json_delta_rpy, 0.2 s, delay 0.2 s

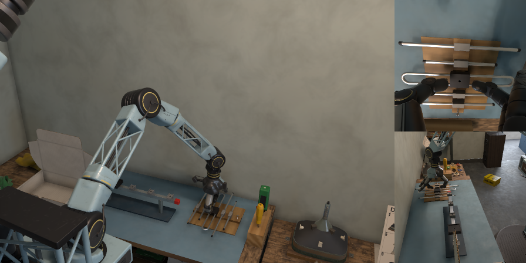R 764 -159 837, 3 0 -100, 99 12 3, 47, tips 0 -36 158, 30 123 159, 0 34 160, -30 124 157. Camera -643 -759 2048, 79 39 -47, 45 -89 2

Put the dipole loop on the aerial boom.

{"arm": {"position": {"x": -0.1, "y": -1.2, "z": -9.2}, "grip": 0.32}}
